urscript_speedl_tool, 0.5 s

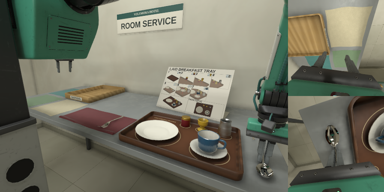R 381 311 412, 1 100 0, -83 1 56, 6. L -550 92 1048, -18 97 18, -71 0 -70, 62. Base. Camera 335, 0 25 97, 100 0 0

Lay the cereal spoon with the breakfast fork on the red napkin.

speedl(in_tool([0.001, 0.018, -0.151, 0.00, 0.00, 0.00]), a=5) # right
rq_move(243) # right
speedl(in_tool([0.000, 0.000, 0.000, 0.00, 0.00, 0.00]), a=5) # left
rq_move(110) # left
set_base([0.000, 0.000, 0.000])
